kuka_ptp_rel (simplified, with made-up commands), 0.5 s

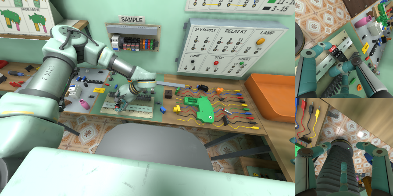R joints 99 112 -84 132 -129 129 -26, 199 -502 158, 0 0 -100, -100 0 0, 73, tips 0 -45 147, 38 22 147, -38 22 147. L joints 96 17 -119 114 -138 136 133, 387 211 70, -6 70 -71, 6 72 70, 62, tips 0 -27 104, 41 -19 147, -41 -19 147. Torso joints 320. Base. Head 7 55. Camera 96 5 544, 57 7 -82, 12 -99 0

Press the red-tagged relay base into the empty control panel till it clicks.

R: PTP_REL {A1 0.00, A2 0.03, A3 -0.08, A4 -0.11, A5 0.00, A6 -0.09, A7 -0.09}
R: GRIP(73.4)
L: PTP_REL {A1 -0.92, A2 -0.19, A3 -0.30, A4 -0.38, A5 -0.49, A6 -0.41, A7 0.50}
L: GRIP(47.4)
